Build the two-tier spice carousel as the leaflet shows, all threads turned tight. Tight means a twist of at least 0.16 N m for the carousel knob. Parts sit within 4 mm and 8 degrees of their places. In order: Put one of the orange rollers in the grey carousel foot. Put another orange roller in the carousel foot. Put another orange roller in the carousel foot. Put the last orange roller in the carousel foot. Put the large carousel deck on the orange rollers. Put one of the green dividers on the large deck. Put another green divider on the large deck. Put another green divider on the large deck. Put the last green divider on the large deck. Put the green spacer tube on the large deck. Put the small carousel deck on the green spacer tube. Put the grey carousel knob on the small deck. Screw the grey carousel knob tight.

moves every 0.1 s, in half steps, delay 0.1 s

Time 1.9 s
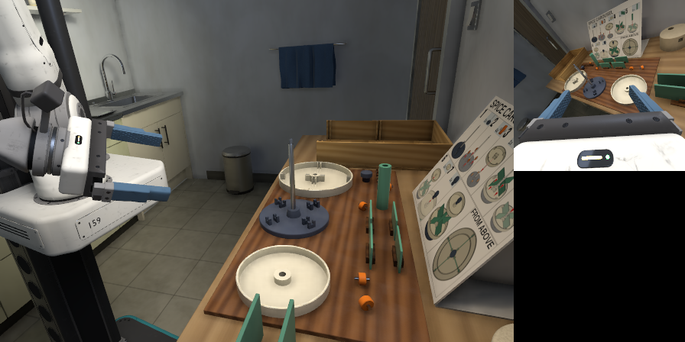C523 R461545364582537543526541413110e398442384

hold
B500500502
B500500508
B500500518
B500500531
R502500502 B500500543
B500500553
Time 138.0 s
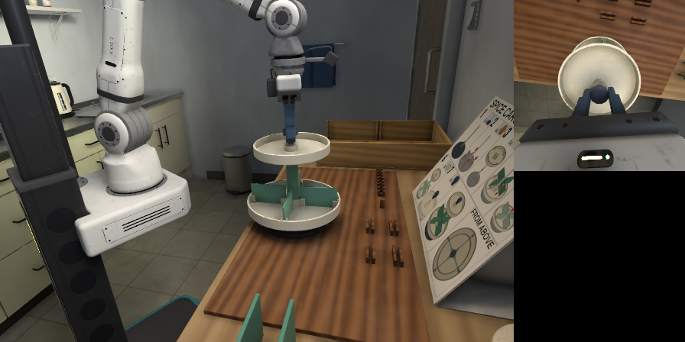C523 R514554423500600500492500400032e435454448

hold
hold
hold
R500498500500492500500
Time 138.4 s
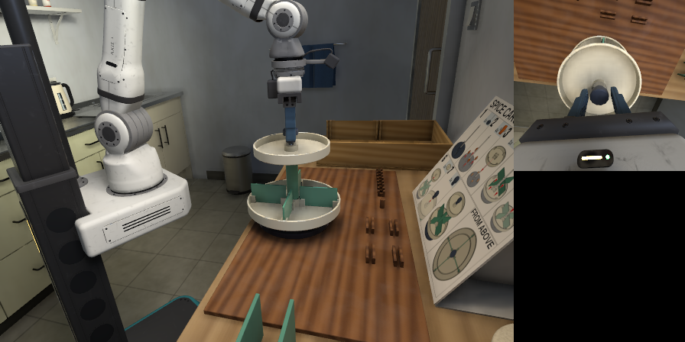C523 R514555423499600500492500400042e435454448

R500500500500454500500
R500500500502410500500
R500500500502386500500
R500500500502382500500
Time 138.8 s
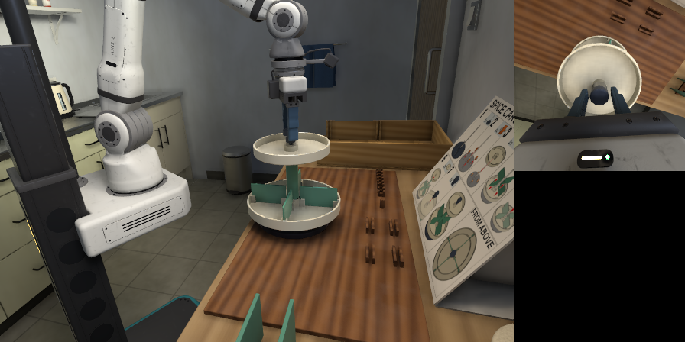C523 R514555423499600500532501405042e435454448

R500500500502380500500
R500500500502380500500
R500500500502380498500
R500500500502380498500
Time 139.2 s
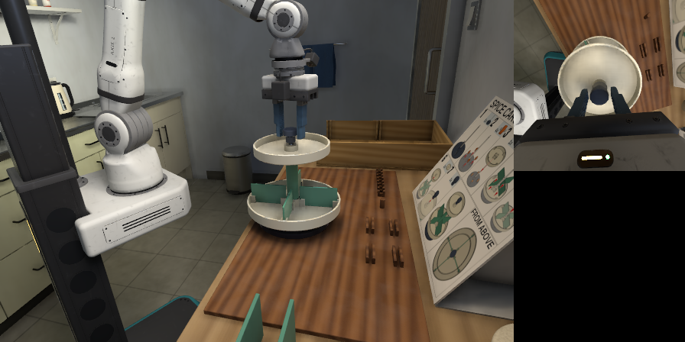C523 R514555423499600500591501459042e435454448

R500500500500380500500
R500500500500380500500
R500500500500380500500
R498498500502380500500
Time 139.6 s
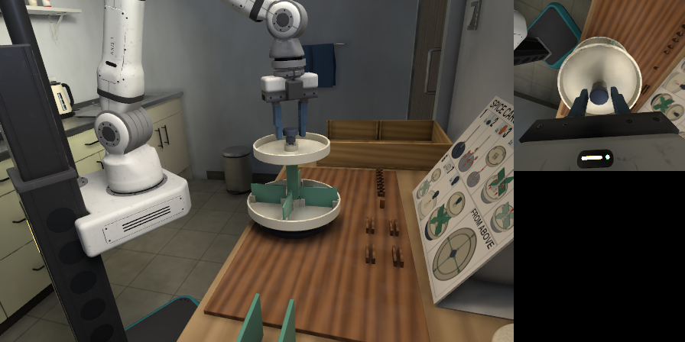C523 R514555423499600500595501530042e435454448

R500498500502380500500
R500500500502380500500
R500500500500380500500
R500500500500380500500
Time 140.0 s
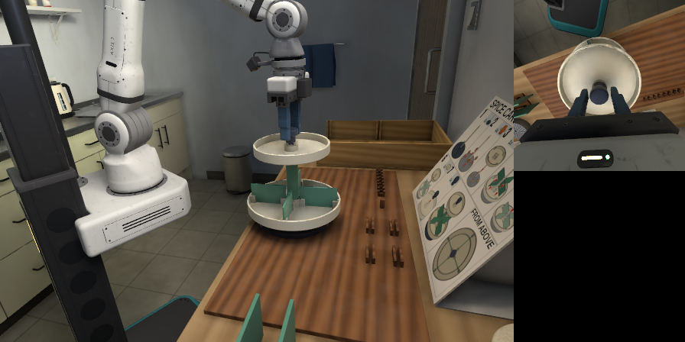C523 R514555423499600501532500595042e435454448

R500500500500380500500
R500500500502380500500
R500500500502380500500
R500500500502380500500
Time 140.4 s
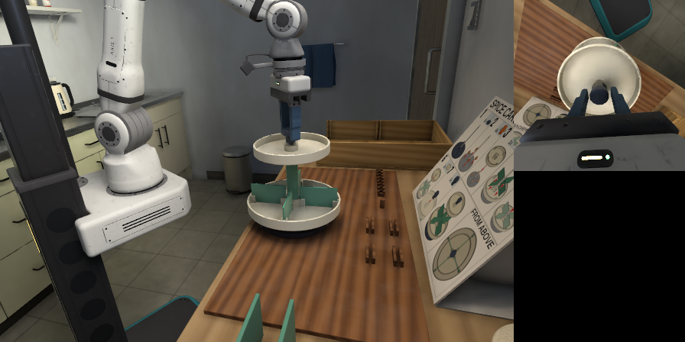C523 R514555423499600500451499587042e435454448

R500500500500380500500
R500500500500380500500
R500500500500380500500
R500500500502380500500
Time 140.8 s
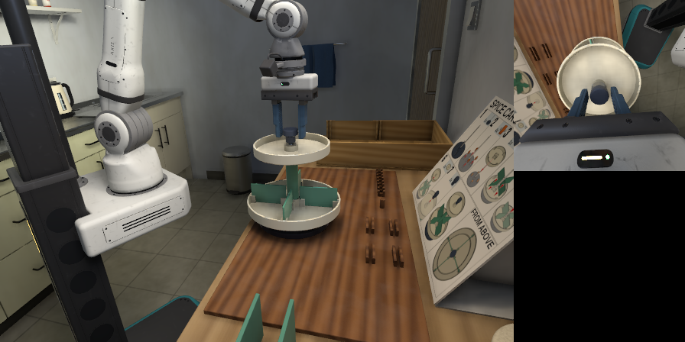C523 R514555423499600500403499523042e435454448

R500500500502380500500
R500500500502380500500
R500500500502380498500
R500500500502388498500
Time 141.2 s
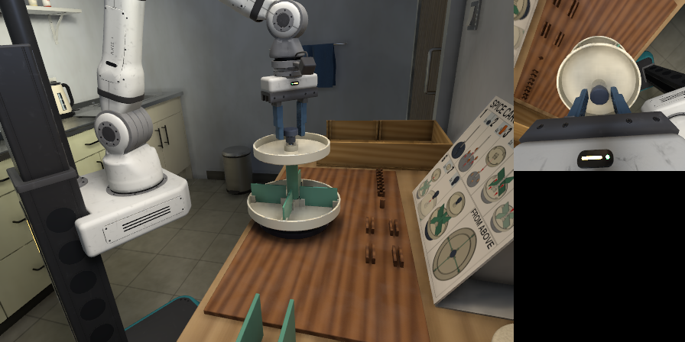C523 R514555423499600500418499443042e435454448

R500498498500428500500
R500498500500470500500
R500500500
hold
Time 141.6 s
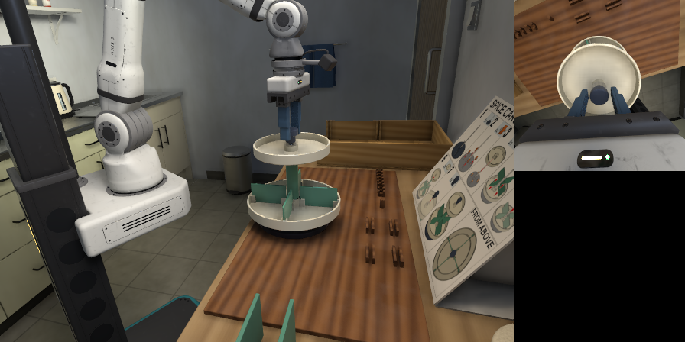C523 R514555423499600500449500414042e435454448

hold
R500500500500500500460
R500500500500500500460
R500500500500500500460
R500500500500500500460
